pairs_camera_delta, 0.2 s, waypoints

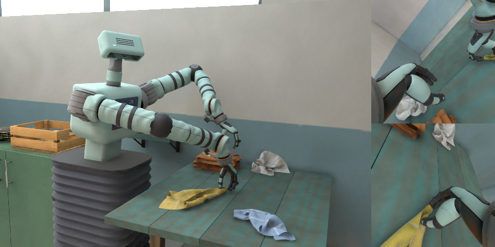R 169 269 1460, -26 96 3, 84 22 49, 34, tips 13 16 105, 18 62 105, 3 63 105. L 207 104 1616, -3 99 16, -91 -9 40, 33, tips 13 -16 105, 18 -62 105, 3 -62 105. Base. Camera 1324, 3 -99 -16

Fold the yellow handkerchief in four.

R: position x=+1 y=+1 z=+2 rotation rx=+0.3 ry=+0.1 rz=-0.7 grip=-1 thumb thumb_x=+0 thumb_y=+0 thumb_z=+0 index index_x=+0 index_y=+0 index_z=+0 middle middle_x=+0 middle_y=+0 middle_z=+0 | L: position x=-1 y=+0 z=+1 rotation rx=+0.1 ry=+0.0 rz=+0.0 grip=+1 thumb thumb_x=+0 thumb_y=+0 thumb_z=-1 index index_x=+0 index_y=-1 index_z=+0 middle middle_x=+0 middle_y=+0 middle_z=+0 | base forward=+0 left=+0 turn_left=+0.0
